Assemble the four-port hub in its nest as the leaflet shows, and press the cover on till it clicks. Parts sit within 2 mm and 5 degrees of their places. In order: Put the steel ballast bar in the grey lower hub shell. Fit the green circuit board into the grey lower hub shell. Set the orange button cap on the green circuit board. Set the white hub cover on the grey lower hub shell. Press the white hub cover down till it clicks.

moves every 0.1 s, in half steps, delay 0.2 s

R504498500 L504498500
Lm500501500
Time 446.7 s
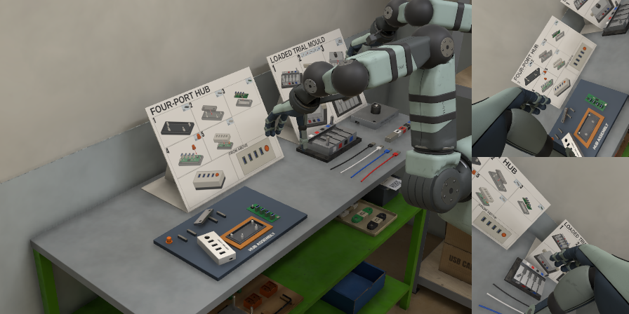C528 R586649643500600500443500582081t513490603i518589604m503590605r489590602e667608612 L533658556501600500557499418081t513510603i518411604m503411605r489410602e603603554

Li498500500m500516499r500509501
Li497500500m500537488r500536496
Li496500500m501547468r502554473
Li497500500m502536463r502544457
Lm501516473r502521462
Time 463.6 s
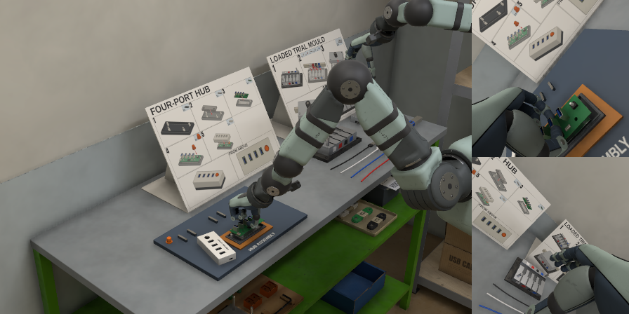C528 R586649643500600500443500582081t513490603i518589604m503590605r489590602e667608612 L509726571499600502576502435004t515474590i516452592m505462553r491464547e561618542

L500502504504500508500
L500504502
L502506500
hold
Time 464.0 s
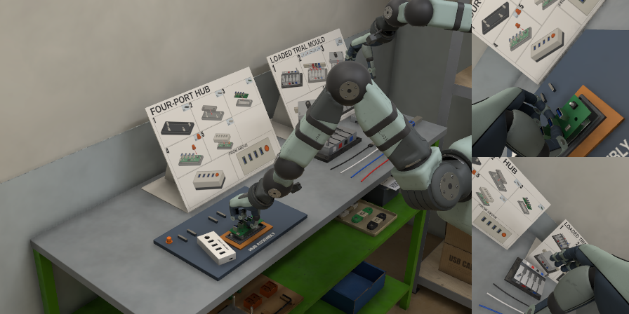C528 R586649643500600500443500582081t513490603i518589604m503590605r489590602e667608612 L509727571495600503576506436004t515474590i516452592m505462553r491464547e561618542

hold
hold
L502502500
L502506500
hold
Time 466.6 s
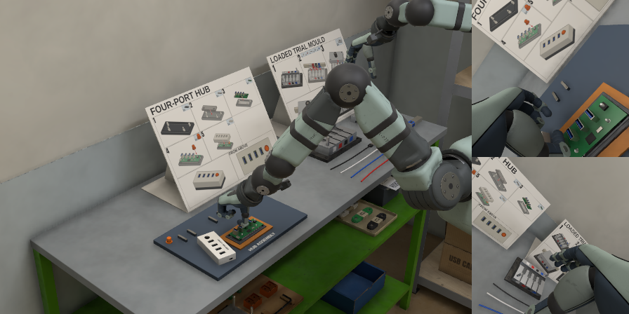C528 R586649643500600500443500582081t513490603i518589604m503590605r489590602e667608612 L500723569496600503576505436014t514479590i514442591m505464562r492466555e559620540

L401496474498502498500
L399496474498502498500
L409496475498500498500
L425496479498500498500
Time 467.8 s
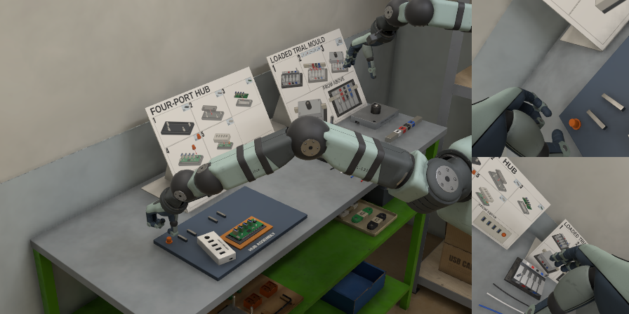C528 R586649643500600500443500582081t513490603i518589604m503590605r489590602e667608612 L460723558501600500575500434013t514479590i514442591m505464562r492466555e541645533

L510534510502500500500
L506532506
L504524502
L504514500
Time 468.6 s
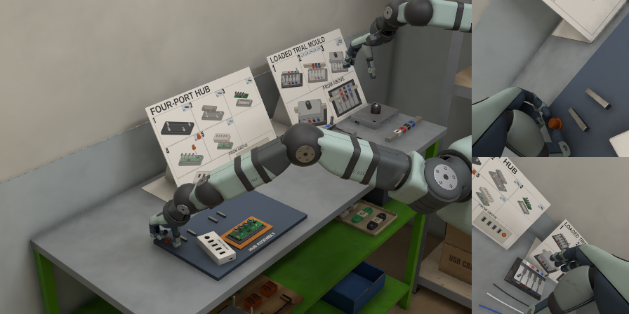C528 R586649643500600500443500582081t513490603i518589604m503590605r489590602e667608612 L461733560501600501575500434013t514479590i514442591m505464562r492466555e539649534

hold
Lt500496500i500505500
Li500505500
Lt500498500i500505500
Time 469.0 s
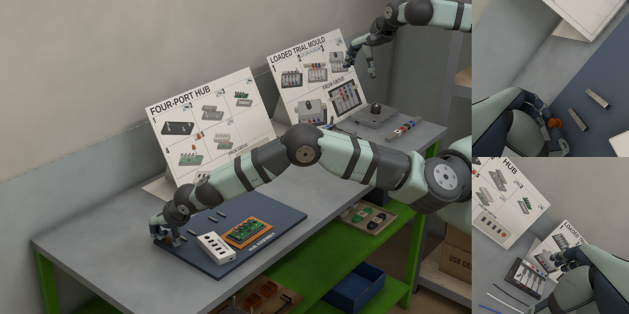C528 R586649643500600500443500582081t513490603i518589604m503590605r489590602e667608612 L461733560501600501575500434008t515476590i515447591m505464562r492466555e539649534

Lt500498500
Lt500497500
Lt500501500
Lt501499499i501504498m500500498r500500498
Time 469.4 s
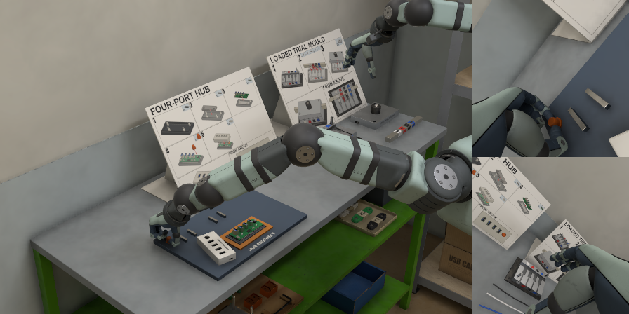C528 R586649643500600500443500582081t513490603i518589604m503590605r489590602e667608612 L461733560501600501575500434003t514473590i515451592m505464562r492466555e539649534

Lt501497498i501505497m500500497
Lr500500497
Lt501495499i501505498m500500497
Lt500496499r500500498
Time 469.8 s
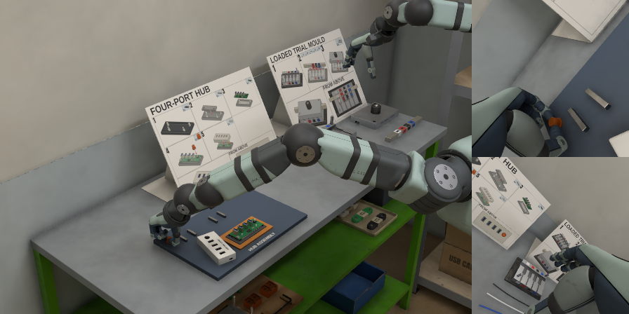C528 R586649643500600500443500582081t513490603i518589604m503590605r489590602e667608612 L461733560501600501575500434003t515473590i515452591m505464560r492466553e539649534

Lm500500497r500500498
L504496498r500500498
L504482498
L508464500t501495498i501506497m500500497r500500498
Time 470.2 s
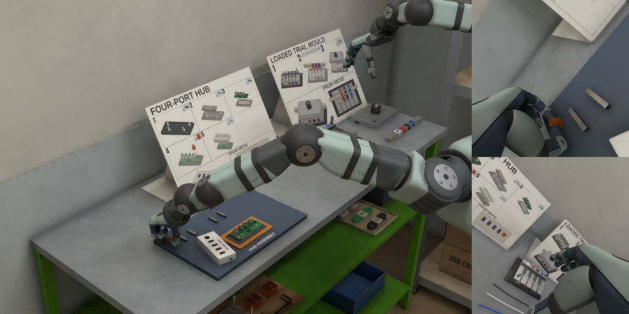C528 R586649643500600500443500582081t513490603i518589604m503590605r489590602e667608612 L461733560501600501575500434002t514473590i516453592m505464557r492466551e539649534

L522454505
L538454511
L557468516m500499499r500499498
L571484521
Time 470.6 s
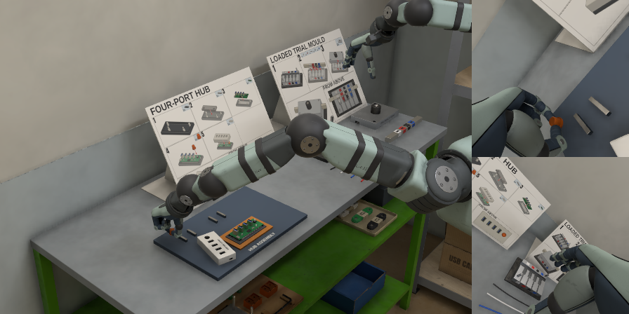C528 R586649643500600500443500582081t513490603i518589604m503590605r489590602e667608612 L465725561501600501575500434002t515473590i516454591m505464554r492466549e543640535

L583492525
L593496527500500500500
L597496528m500499499r500499499
L597496528
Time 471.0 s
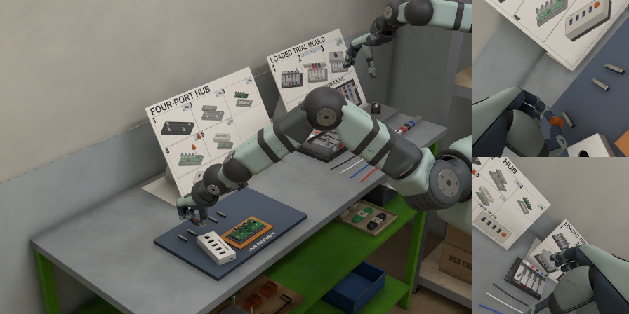C528 R586649643500600500443500582081t513490603i518589604m503590605r489590602e667608612 L480723566500600501575501434002t515473590i516454591m505463553r492465547e549630538

L597496528
L593498529
L577500525
L563502518502500500500
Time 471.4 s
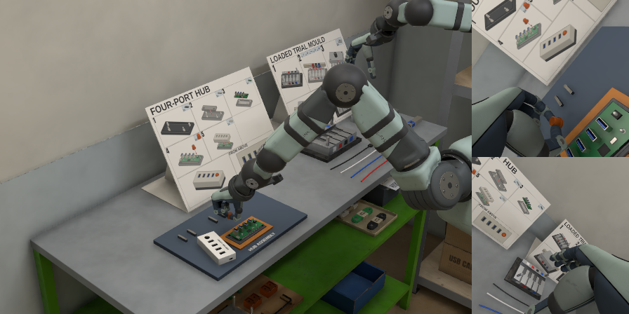C528 R586649643500600500443500582081t513490603i518589604m503590605r489590602e667608612 L503722573500600501575501434003t515473590i516454591m505462552r492464547e561618544

L544510512
L530514509
L516510505
L508502502
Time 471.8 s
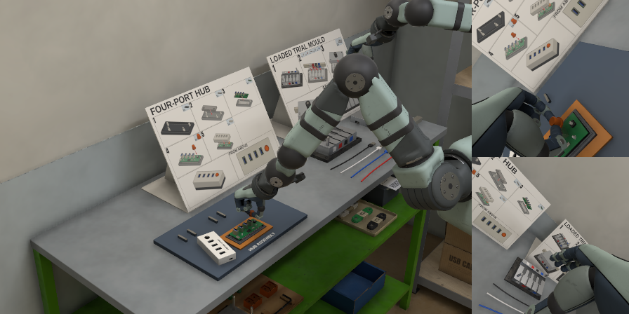C528 R586649643500600500443500582081t513490603i518589604m503590605r489590602e667608612 L513724577500600502575502434003t515473590i516454591m505462552r492464547e565616546

hold
hold
L500500502
L498502504
L500504504
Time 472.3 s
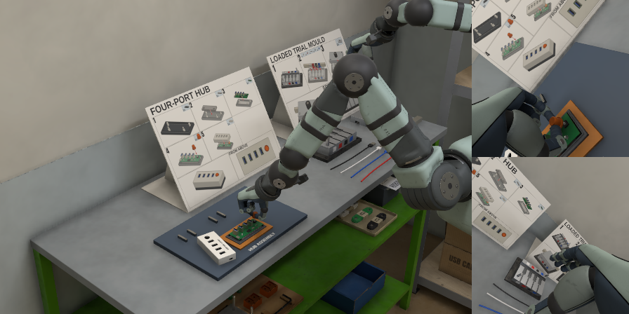C528 R586649643500600500443500582081t513490603i518589604m503590605r489590602e667608612 L514725577500600502575501434003t515473590i516454591m505462552r492464547e564616547

L502506502
L502508500
L502508498
hold
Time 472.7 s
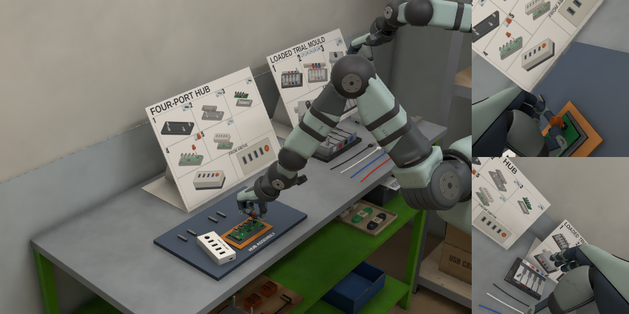C528 R586649643500600500443500582081t513490603i518589604m503590605r489590602e667608612 L514726578500600502575501434003t515473590i516454591m505462552r492464547e563617548

hold
Li500504498r500499500
L504498500
Lt501496499i500503499
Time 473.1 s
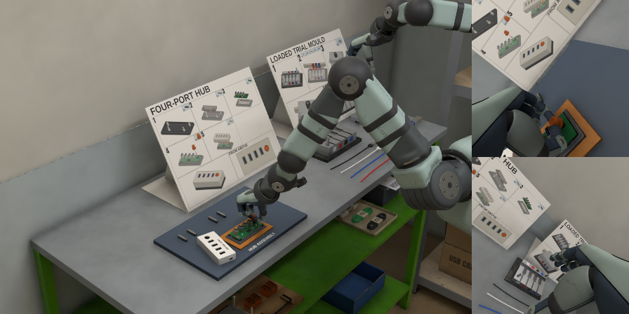C528 R586649643500600500443500582081t513490603i518589604m503590605r489590602e667608612 L514727578500600502575501434003t515473590i516454591m505462552r492464547e562618548

L502502500t500499500i500501500r500501500
L502504500t500501500i501500500r500501500
L502502500i501499500
Lt500501499i500499499
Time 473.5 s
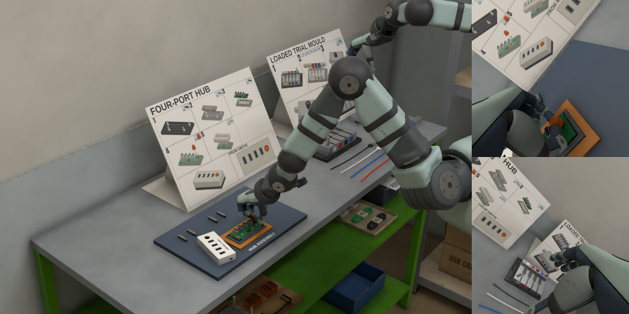C528 R586649643500600500443500582081t513490603i518589604m503590605r489590602e667608612 L514728578500600502575501434003t515473590i515453592m505462552r492464547e562618548

Lt500501500i500498500
Lt500504500i499497500
Lt500505500i499492500m500501503r500501503
Lt500503500i499494500m500501505r500501504
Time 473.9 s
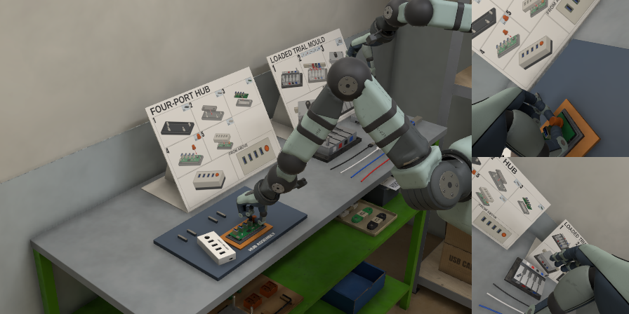C528 R586649643500600500443500582081t513490603i518589604m503590605r489590602e667608612 L514728578500600502575501434006t515475590i516451592m505462552r492464547e562618548

Lt500500501r500500506
L502494500m500500505r500501505
L502486498t500498500m500500505r500501504
L502480498r500501503
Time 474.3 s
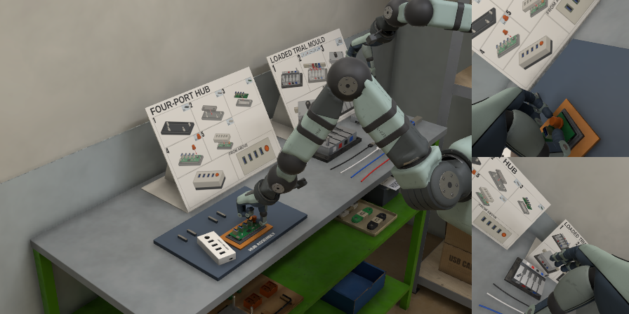C528 R586649643500600500443500582081t513490603i518589604m503590605r489590602e667608612 L514728578500600502575501434012t515478591i515445592m505463557r492465552e562618548

L504476500m500500503
L504480500
L502488500
hold
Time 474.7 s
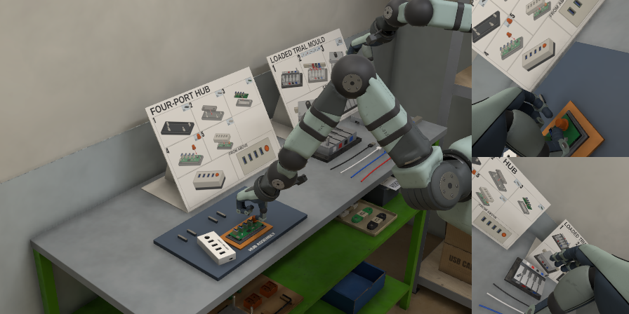C528 R586649643500600500443500582081t513490603i518589604m503590605r489590602e667608612 L514724578500600502575501434010t515477590i515445592m505463562r492466555e565616547

hold
hold
Lt500501501i499498502m500500501
Lt500506508i499492509m499500510
Lt500518513i501479513m499491527
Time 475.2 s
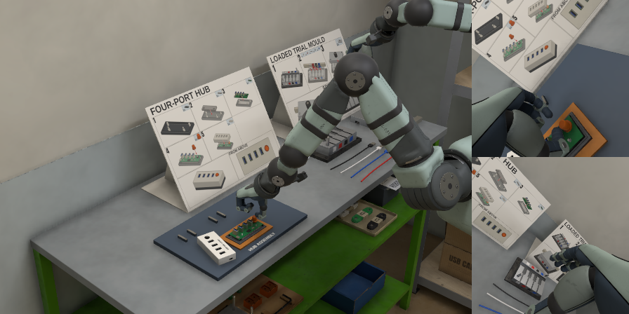C528 R586649643500600500443500582081t513490603i518589604m503590605r489590602e667608612 L514724578500600502575501434010t515477590i515445592m505463562r492466555e565616547

Lt500526512i504472510m499467539
Lt499526505i505476503m500450531
Lt498517501i503490500m501461516
Lt498509499i503495499m501476502
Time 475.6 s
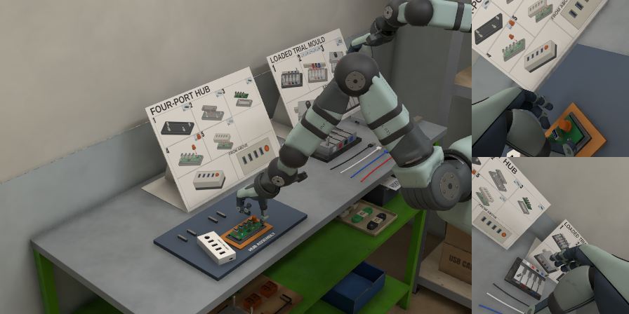C528 R586649643500600500443500582081t513490603i518589604m503590605r489590602e667608612 L514724578500600502575501434052t515497604i516419606m504446598r492466555e565616547

Lm501490500
hold
L502498496500496500500t500495501i500504501m500503500
L491494480500476500500t500491501i500508501m500508500
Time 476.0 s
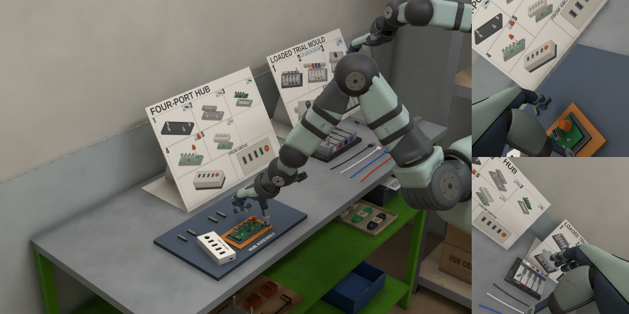C528 R586649643500600500443500582081t513490603i518589604m503590605r489590602e667608612 L514724578500600502575501434081t512510603i520410604m505411606r492466555e565616547

L481492463498456500500i500510501m500511500
L472488449498438500500t500495500i500505500m500505500
L466488437498426500500t500495500i500504500m500505500
L461488433500422500500t500498500i500501500m500501500
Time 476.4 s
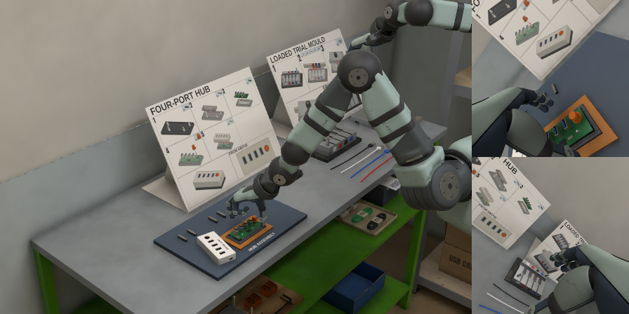C528 R586649643500600500443500582081t513490603i518589604m503590605r489590602e667608612 L511723572500600501588500453069t513501605i520420606m505420605r492466555e567615549

L459486433500418500500t500494501i500503501m500504500r500500499
L459486433498418500500t500498500i500502500m500502500r500500501
L464488435498422500500t500497500i500501500m500501500r500499500
L470488447500436500500t500494500i500502500m500502500r500500499
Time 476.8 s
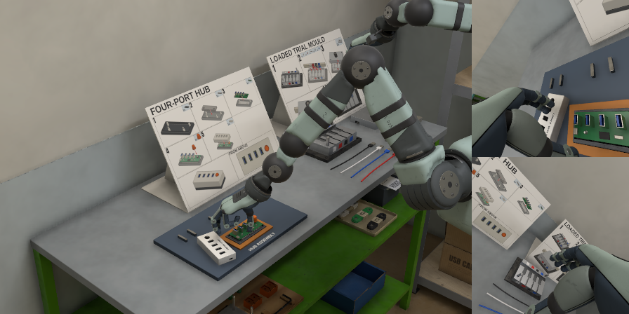C528 R586649643500600500443500582081t513490603i518589604m503590605r489590602e667608611 L500720556501600501598499519060t513496605i520423606m505424605r492466555e570616559

L478490459500452500500t500501500i500500499m500501500r500500499
L489494478500474500500i500501500m500500499r500500501
Lm500499500r500500501
L504498500
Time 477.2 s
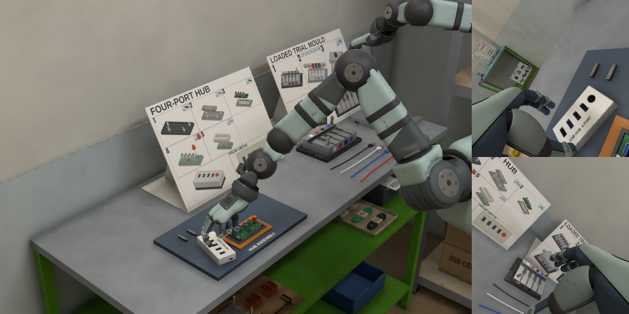C528 R586649643500600500443500582081t513490603i518589604m503590605r489590602e667608611 L495719547501600501585499553058t513495605i520424605m505425605r492466555e567619561

L504498500
L500500502
L492512512
L487526525
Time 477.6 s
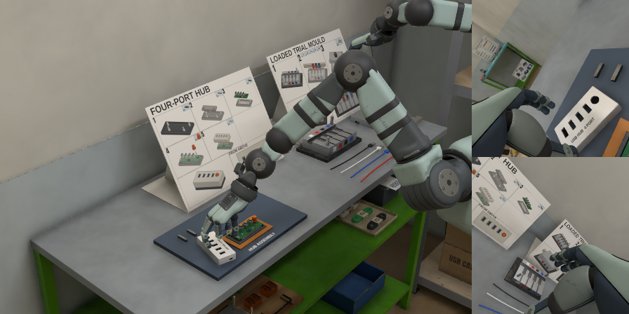C528 R586649643500600500443500582081t513490603i518589604m503590605r489590602e667608612 L495719547501600501585499553060t513497605i520425606m505424605r492466556e567619561

L487534525
L493536516498500502500
L498526506
L502514500
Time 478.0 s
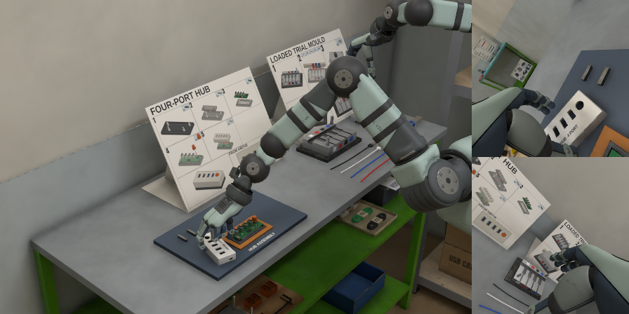C528 R586649643500600500443500582081t513490603i518589604m503590605r489590602e667608612 L492726552500600500585500553060t513497605i520425606m505424605r492466556e563625565

L504506500
hold
hold
L502498500m500502500
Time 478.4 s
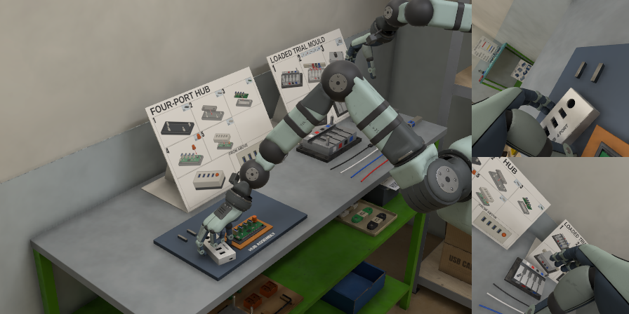C528 R586649643500600500443500582081t513490603i518589604m503590605r489590602e667608612 L492728552500600500585500553060t513497605i520425606m505424605r492466556e561626566

Lt500496500i500504500m500505500
Lt500493500i500507500
Lt500491500i500509500m500505500
Lt500497500i500503500m500505500
Lt500497500i500503500m500505500
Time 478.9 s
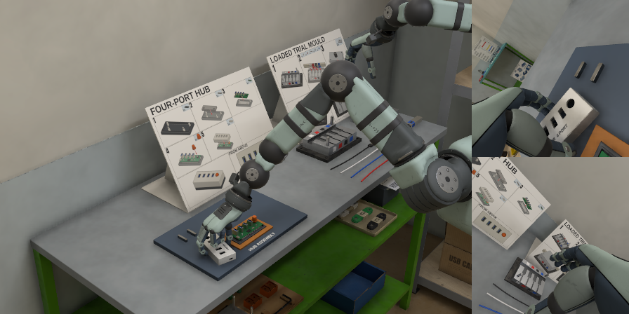C528 R586649643500600500443500582081t513490603i518589604m503590605r489590602e667608612 L492728552500600500585500553049t513491605i520431606m505429605r492466556e561626566

Lt500496499m500502499
Lt501484498i499508499m500506499r500500498
Lt502474494i499513498m500511497
Lt502473494i499514498m500512497r500500497
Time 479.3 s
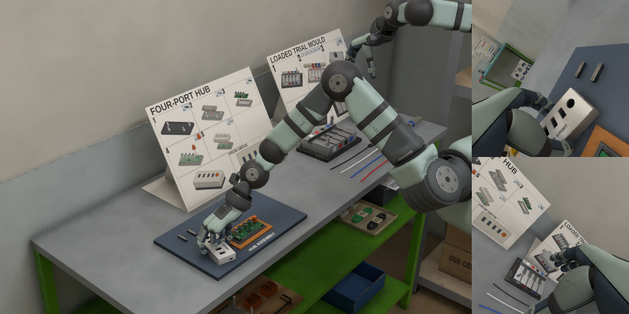C528 R586649643500600500443500582081t513490603i518589604m503590605r489590602e667608612 L492728552500600500585500553045t513490605i520432606m505432605r492466556e561626566

Lt502471493i499517497m500515496
Lt502474494i499516497m499514497r500500498
Lt502478496i499513498m499511498r500500498
Lt502483497i499510498m499508498r500500498
Lt501488498i499507499m500506499r500500498
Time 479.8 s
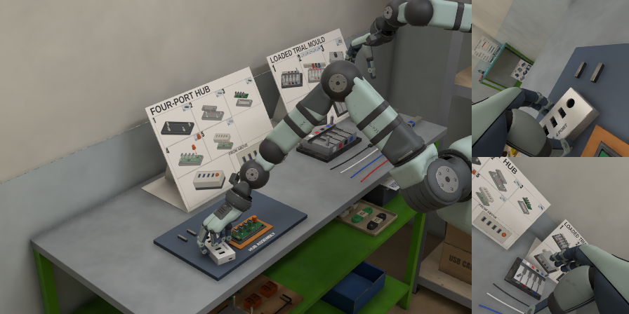C528 R586649643500600500443500582081t513490603i518589604m503590605r489590602e667608612 L492728552500600500585500553042t512488605i520433605m505433605r492466552e561626566

L502494500t501492499i500505499m500504499r500500498
L502482500t500494500i500504500m500502500r500499498
L502470500t501491499i500505499m500503499
L504464500t501485498i499507499m500506499r500499499
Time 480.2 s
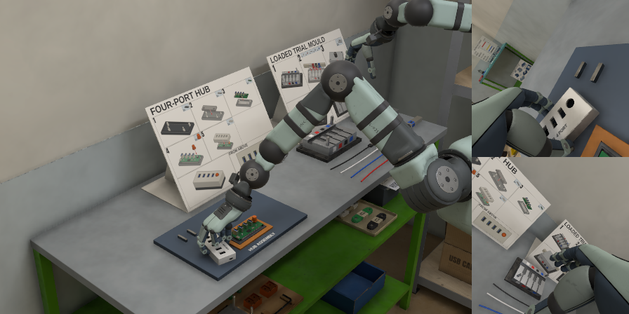C528 R586649643500600500443500582081t513490603i518589604m503590605r489590602e667608612 L492728552500600500585500553044t513489604i520433605m505433605r492466550e562626566

L506462502500504500500t502477496i499511499m500510498
L516464511500528500500t502473494i499514498m500512497r500499499
L531470525500554500500t502474494
L539480533500570500500t501477495i499513498m500510497
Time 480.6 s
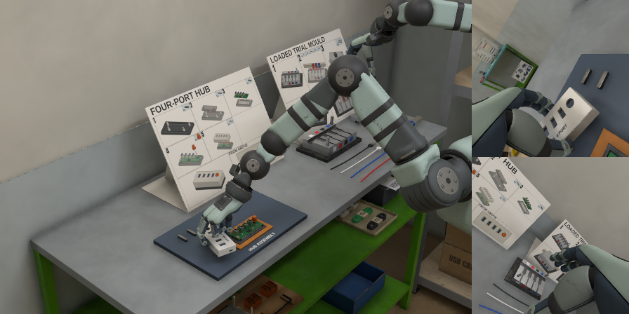C528 R586649643500600500443500582081t513490603i518589604m503590605r489590602e667608611 L492720552500600500587500550043t513489604i520433605m505433605r492465548e567620563

L541488534498574500500t501480496i499511498m499509498
L541494536500576500500t501484498i499509499m499507499r500500499
L541498536500576500500t501488498i499507499m500505499
L541500538500578500500t501491499i499506499m500504499
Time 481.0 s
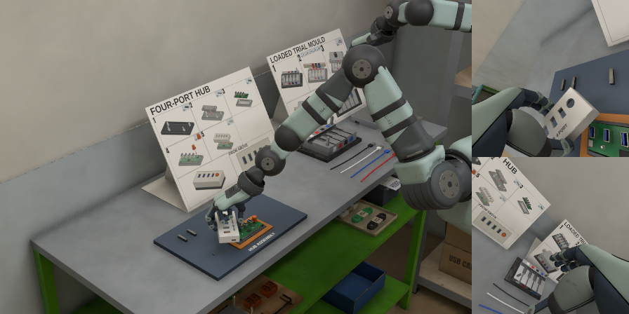C528 R586649643500600500443500582081t513490603i518589604m503590605r489590602e667608611 L499717559500600499600500506043t513489604i520433605m506433605r492464548e571614557

L539502537500576500500t501492499i500505499m500503499e487500464
L533508529500560500500t501490499m500504499r500500501e484508491
L523512521500542502500t501485498i499508499m500506499e480512499
L512508512500522500500t502477496i499512499m500510498e486510497
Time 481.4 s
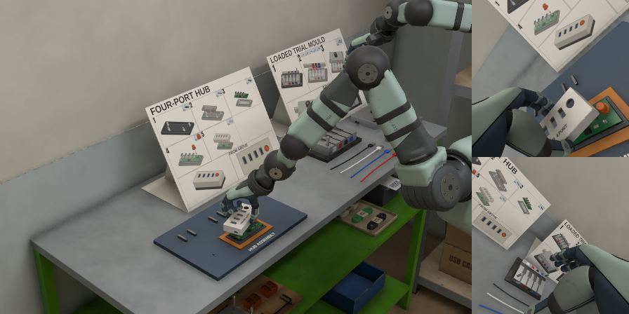C528 R586649643500600500443500582081t513490603i518589604m503590605r489590602e667608612 L508717568499600500584500446044t513490604i520433605m505433605r492464547e569613547

L506502502500506500500t502474495i499513499m499511498
Lt502475495i499513498
Lt501478496i499512498r500500499
Lt501483497i499510498m500508498
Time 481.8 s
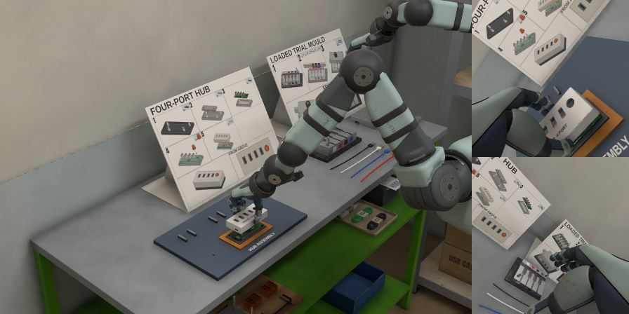C528 R586649643500600500443500582081t513490603i518589604m503590605r489590602e667608611 L510719570499600500576501435043t513488604i520433606m505433605r492464548e568614546

L500506502500502498500t501486498i499508499m500506499
L498514502502502498500t501489499i499506499m500504499
L500518502t501490499
L502516502
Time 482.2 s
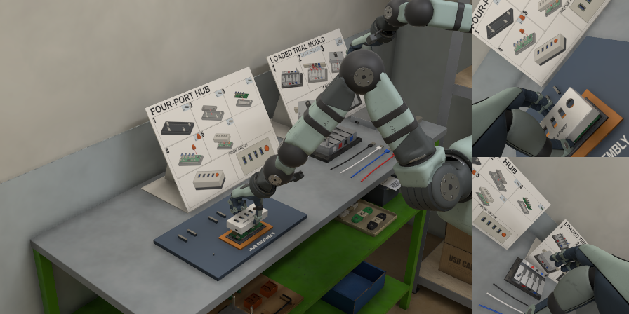C528 R586649643500600500443500582081t513490603i518589604m503590605r489590602e667608611 L510720570500600500575500434043t513489605i520434605m505433605r492464547e566615546

L502514500t501485498i500507499m500506499
L502510500t501480497i500510499m500508498
L502504500t501479496i499511499m500509498
hold
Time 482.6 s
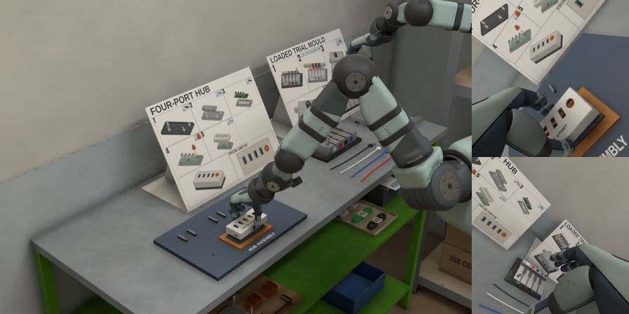C528 R586649643500600500443500582081t513490603i518589604m503590605r489590602e667608611 L510724570500600501575501434044t513489605i520433605m505433605r492464547e564617546

Lt501481497i499510499
Lt501483497m500508498
Lt501485498i500509499m500507499
L504502500t501486498i499508499m500506499
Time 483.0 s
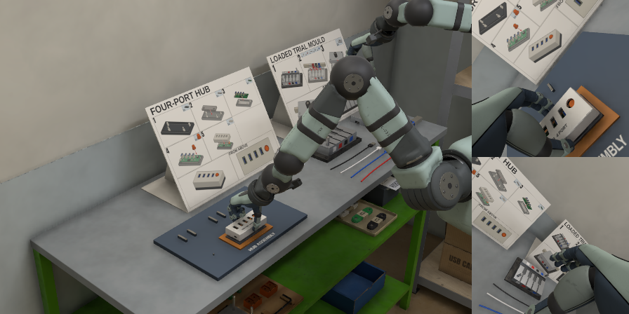C528 R586649643500600500443500582081t513490603i518589604m503590605r489590602e667608611 L510725571500600501575501434043t513489605i520433605m505433605r492464547e563617547

L504506500500500502500t501487498i499507499
L502508500
L502506500
Lt501484498i500509499
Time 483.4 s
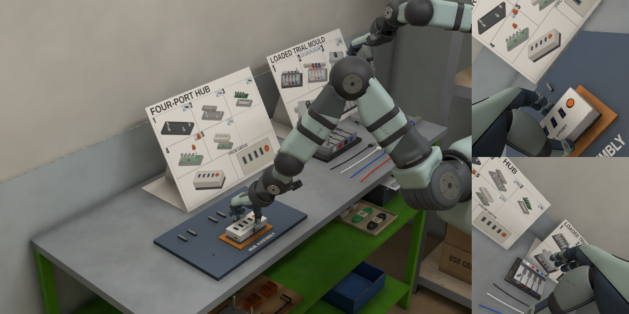C528 R586649643500600500443500582081t513490603i518589604m503590605r489590602e667608611 L510726571499600501575501434043t513489604i520433605m506433605r492464547e563618547

Lt501481497i499510499m499508498
Lt501479497m499509498
Lt501480497
Lt501485498i500508499m500506499
Lt501495500i500503500m500502500
Lt500501500i500499500m501500500
Lm500499500
Lt500501500i500499500
Li500499500m500499500
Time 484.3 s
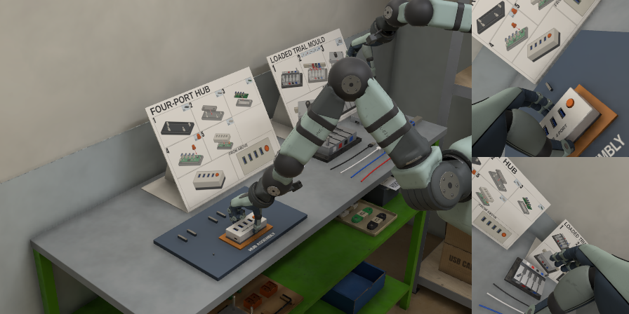C528 R586649643500600500443500582081t513490603i518589604m503590605r489590602e667608611 L510726571499600501575501434046t512491605i520432606m505432605r492464547e562618547

Lt500503500i500497500m500497500
Lt500504500i500496500m500496500
Lt500503500m500497500r500500501
Lt500501500r500501504
L502494500r500502505
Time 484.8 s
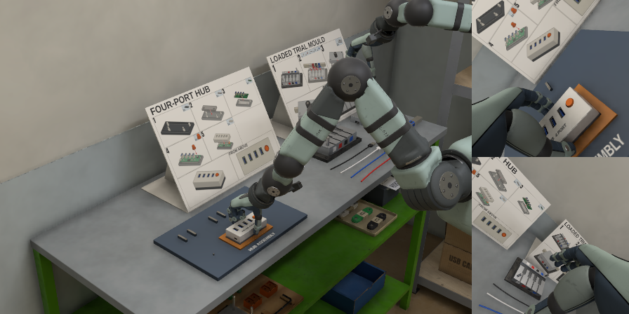C528 R586649643500600500443500582081t513490603i518589604m503590605r489590602e667608611 L510726571499600501575501434053t512494605i520429606m505429605r492464547e562618547

L502478498500502498500r500502506
L502464498r500501505
L502472500t500499500
L502488500498500500500
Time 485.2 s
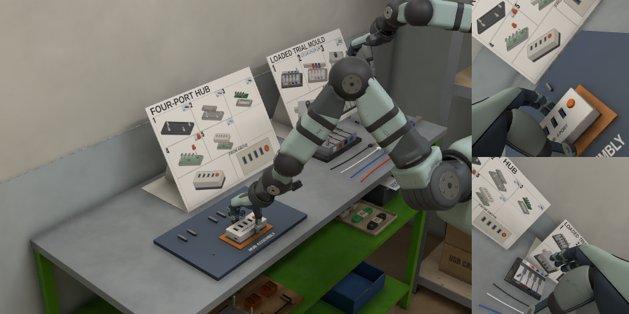C528 R586649643500600500443500582081t513490603i518589604m503590605r489590602e667608611 L510724570500600501575500434054t512494605i520428606m505428605r492466553e565616546

Lr500500501
Lt500498500i500501500m500502500
Lt500495500i500504500m500505500
Lt500492500i500508500m500509500
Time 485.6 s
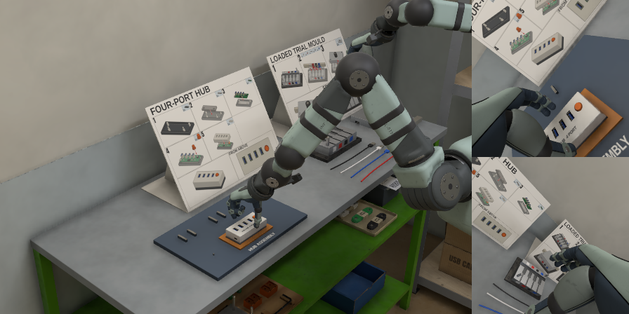C528 R586649643500600500443500582081t513490603i518589604m503590605r489590602e667608611 L510721570500600500575500433053t512494604i520428606m505428605r492466555e566615546

Lt500490500i500510500m500510500
Lt500489500i500511500m500511500
Lt500490500i500506500m500505500
Lt500497500i500506500m500505500
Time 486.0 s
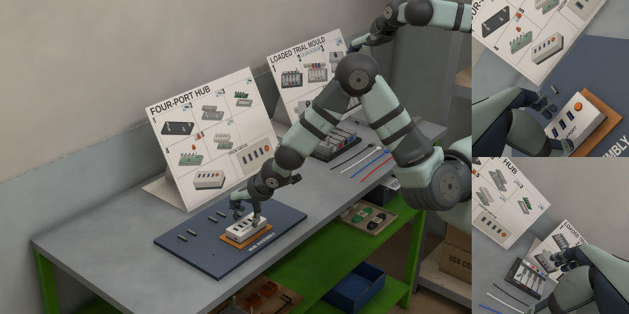C528 R586649643500600500443500582081t513490603i518589604m503590605r489590602e667608611 L510721570500600500575500433035t512485605i520437606m505438605r492466555e566615546

Lt500497500
Lt501495499i500505499m500505499
Lt500499500i500501500m500501500
Lt500499500
